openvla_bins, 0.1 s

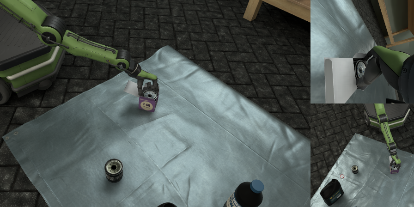R -26 -43 1186, 14 90 42, 87 -31 39, 42, tips 15 7 125, 16 84 125, 7 45 63, -10 43 55. Camera 930, 9 -67 -74

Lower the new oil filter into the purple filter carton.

128 128 128 128 128 128 140 129 127 128 128 128 128 128 128 128 128 128 128
